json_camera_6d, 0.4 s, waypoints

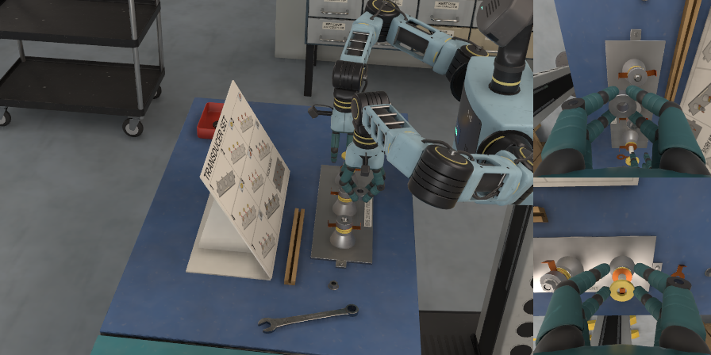R 191 -63 1946, -1 82 58, 13 -57 81, 30, tips 19 -23 131, 19 23 131, -19 24 131, -19 -24 131. L 213 33 1738, -2 82 58, -99 -9 9, 8, tips 20 12 129, 19 -12 129, -19 -15 130, -19 15 130. Base. Camera 1164, 2 -82 -58
{"right": {"position": [0.191, -0.063, 1.946], "rotation": [-0.992, -0.082, 0.095, 0.125, -0.571, 0.812], "gripper": 0.030, "thumb": [0.019, -0.023, 0.131], "index": [0.019, 0.023, 0.131], "middle": [-0.019, 0.024, 0.131], "ring": [-0.019, -0.024, 0.131]}, "left": {"position": [0.213, 0.033, 1.738], "rotation": [-0.125, 0.569, -0.813, -0.992, -0.088, 0.091], "gripper": 0.008, "thumb": [0.020, 0.012, 0.129], "index": [0.019, -0.012, 0.129], "middle": [-0.019, -0.015, 0.130], "ring": [-0.019, 0.015, 0.130]}, "base": [0.000, 0.000, 0.000]}

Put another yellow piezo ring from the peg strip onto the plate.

{"right": {"position": [0.191, -0.056, 1.952], "rotation": [-0.992, -0.082, 0.096, 0.125, -0.571, 0.812], "gripper": 0.029, "thumb": [0.019, -0.023, 0.131], "index": [0.019, 0.023, 0.132], "middle": [-0.019, 0.011, 0.128], "ring": [-0.019, -0.011, 0.128]}, "left": {"position": [0.213, 0.032, 1.738], "rotation": [-0.125, 0.571, -0.811, -0.992, -0.087, 0.092], "gripper": 0.000, "thumb": [0.019, 0.006, 0.126], "index": [0.019, 0.000, 0.125], "middle": [-0.019, -0.002, 0.125], "ring": [-0.019, 0.002, 0.125]}, "base": [0.000, 0.000, 0.000]}
